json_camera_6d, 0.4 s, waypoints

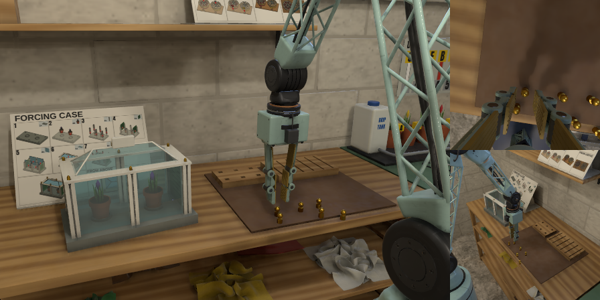R 154 125 1110, -1 95 32, 93 -10 35, 32. Camera 550, 1 -95 -32
{"arm": {"position": [0.154, 0.125, 1.110], "rotation": [-0.360, -0.301, 0.883, 0.933, -0.103, 0.345], "gripper": 0.032}}

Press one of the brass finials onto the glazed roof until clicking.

{"arm": {"position": [0.154, 0.167, 1.123], "rotation": [-0.360, -0.302, 0.883, 0.933, -0.111, 0.343], "gripper": 0.032}}
